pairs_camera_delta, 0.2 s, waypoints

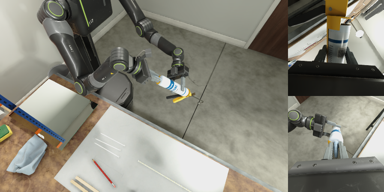R 57 -82 718, 70 26 66, 21 82 -54, 16. L 176 -32 831, -8 95 -30, 70 -16 -69, 50. Camera 1612, -1 -53 -85

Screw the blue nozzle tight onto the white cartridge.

R: position x=+0 y=-1 z=-1 rotation rx=+0.1 ry=+0.0 rz=+0.0 grip=+13 | L: position x=+0 y=-1 z=-1 rotation rx=-0.2 ry=+0.2 rz=+0.1 grip=-40
